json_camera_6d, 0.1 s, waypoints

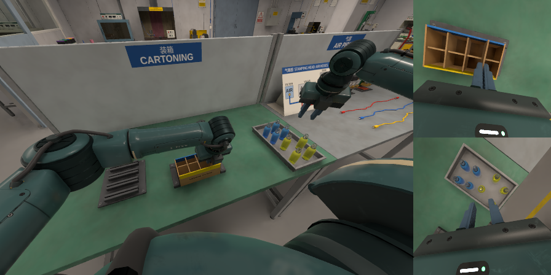R 366 -83 501, 14 49 86, 93 24 -28, 29. L 10 86 530, -12 49 86, 94 -23 26, 2. Base. Head -23 41. Camera 498, 0 -75 -66
{"right": {"position": [0.366, -0.083, 0.501], "rotation": [0.344, -0.839, 0.422, 0.929, 0.238, -0.284], "gripper": 0.029}, "left": {"position": [0.010, 0.086, 0.530], "rotation": [-0.325, -0.839, 0.436, 0.938, -0.228, 0.261], "gripper": 0.002}, "base": [0.000, 0.000, 0.000], "head": [-0.399, 0.719]}

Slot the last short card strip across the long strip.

{"right": {"position": [0.367, -0.083, 0.501], "rotation": [0.344, -0.839, 0.422, 0.929, 0.238, -0.284], "gripper": 0.029}, "left": {"position": [0.011, 0.102, 0.544], "rotation": [-0.317, -0.841, 0.438, 0.941, -0.220, 0.258], "gripper": 0.000}, "base": [0.000, 0.000, 0.001], "head": [-0.398, 0.719]}
